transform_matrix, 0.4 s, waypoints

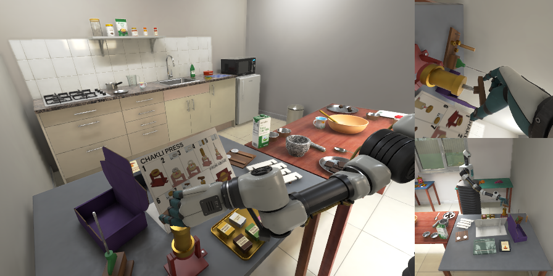R 706 -392 238, 32 -85 -42, 94 35 1, 62, tips 15 -9 124, 19 92 127, 6 44 74, -10 40 66, -22 39 59. Base. Camera 770 -4 594, -33 -85 -41, -93 38 -5
matrix: -0.138 0.936 0.323 0.706 0.393 0.351 -0.850 -0.392 -0.909 0.010 -0.416 0.238; gripper: 0.062; thumb: 0.015 -0.009 0.124; index: 0.019 0.092 0.127; middle: 0.006 0.044 0.074; ring: -0.010 0.040 0.066; little: -0.022 0.039 0.059
base: 0.000 0.000 0.000

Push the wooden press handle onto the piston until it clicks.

matrix: -0.136 0.936 0.324 0.706 0.398 0.351 -0.847 -0.391 -0.907 0.014 -0.421 0.235; gripper: 0.068; thumb: 0.015 -0.007 0.125; index: 0.015 0.104 0.125; ring: -0.010 0.041 0.065; little: -0.021 0.039 0.058
base: 0.001 0.000 0.000
